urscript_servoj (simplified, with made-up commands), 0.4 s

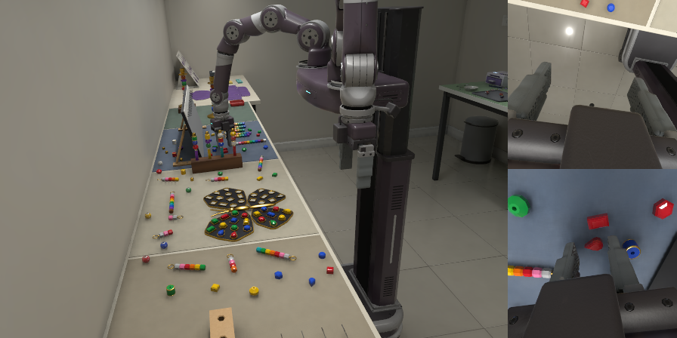R joints 30 66 27 72 -1 16 -136, 413 -389 28, -1 0 -100, 95 30 -1, 37. L joints 71 25 20 117 0 18 -72, 163 492 240, 0 0 -100, 0 -100 0, 94. Torso joints 858. Base. Camera 470 1239 599, -10 -91 -40, -99 14 -6
right: servoj([0.5162, 1.1449, 0.4639, 1.2635, -0.0217, 0.2811, -2.3755])
right: rq_move(155)
left: servoj([1.2476, 0.4367, 0.3439, 2.0495, 0.0048, 0.3132, -1.2530])
left: rq_move(0)
set_torso([0.858])
set_base([0.000, 0.000, 0.0000])

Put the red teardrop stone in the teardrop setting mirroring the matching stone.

right: servoj([0.5153, 1.1808, 0.4616, 1.2350, -0.0134, 0.2695, -2.3822])
left: servoj([1.2470, 0.4374, 0.3440, 2.0490, 0.0037, 0.3132, -1.2510])
set_base([0.000, 0.000, 0.0002])
